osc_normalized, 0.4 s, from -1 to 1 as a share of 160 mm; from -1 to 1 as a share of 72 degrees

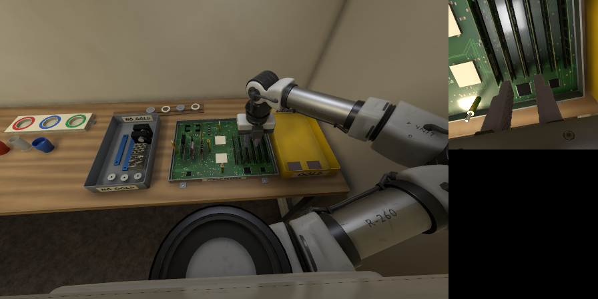R 613 -113 926, 0 0 -100, 2 -100 0, 26. Base. Head -2 54. Camera 243 -3 1411, 58 -2 -81, -4 -100 0

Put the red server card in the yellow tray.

[0.117, 0.585, 0.062, -0.003, 0.000, -0.004, 0.72, 0.000, 0.000, 0.000, 0.000, 0.000]
